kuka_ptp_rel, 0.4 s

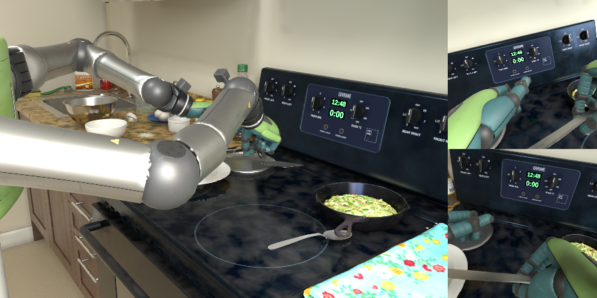R joints 75 0 -73 70 63 -55 53, 591 225 143, -20 45 -87, 91 42 0, 0, tips 14 38 124, 16 54 126, 6 44 73, -10 41 65, -22 39 59. L joints 99 75 -112 127 21 -57 116, 555 312 149, 48 -25 -84, -80 -51 -31, 0, tips 65 -96 80, 23 -80 105, 4 -84 111, -14 -79 106, -31 -69 91. Camera 398 -792 468, 12 95 -30, 99 -13 0

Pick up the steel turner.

L: PTP_REL {A1 -3.58, A2 -5.72, A3 -2.76, A4 -1.96, A5 -5.07, A6 -2.70, A7 7.90}
